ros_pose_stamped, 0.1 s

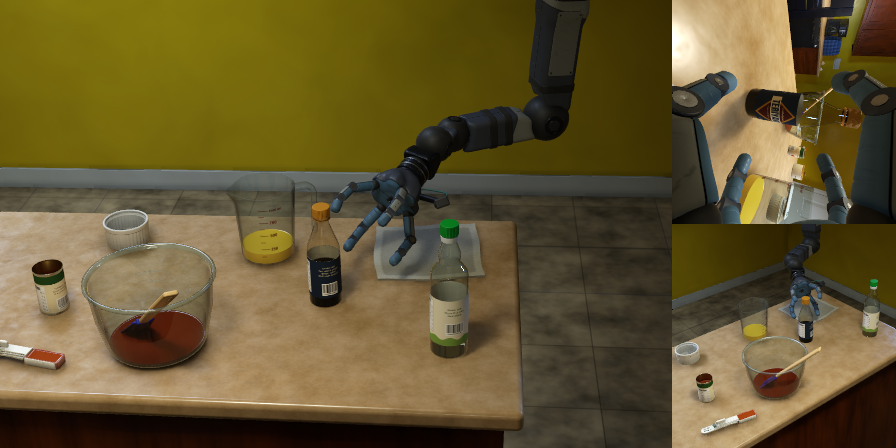R 350 -345 1014, 83 -45 -32, -14 -73 67, 125, tips 0 -71 147, 70 0 146, 0 70 147, -70 0 147. Camera 2104 -142 1998, -87 -13 -48, -12 99 -4
pose: {position: {x: 0.3498, y: -0.3448, z: 1.0143}, orientation: {x: 0.804, y: 0.115, z: 0.467, w: 0.349}}
gripper: {position: 0.1247}
thumb: {thumb_x: 0.0000, thumb_y: -0.0705, thumb_z: 0.1466}
index: {index_x: 0.0703, index_y: 0.0002, index_z: 0.1465}
middle: {middle_x: 0.0001, middle_y: 0.0702, middle_z: 0.1467}
ring: {ring_x: -0.0705, ring_y: -0.0001, ring_z: 0.1468}

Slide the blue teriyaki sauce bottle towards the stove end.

pose: {position: {x: 0.3380, y: -0.3629, z: 1.0132}, orientation: {x: 0.805, y: 0.115, z: 0.466, w: 0.349}}
thumb: {thumb_x: 0.0000, thumb_y: -0.0710, thumb_z: 0.1466}
index: {index_x: 0.0703, index_y: 0.0004, index_z: 0.1463}
middle: {middle_x: 0.0002, middle_y: 0.0701, middle_z: 0.1470}
ring: {ring_x: -0.0711, ring_y: -0.0001, ring_z: 0.1468}
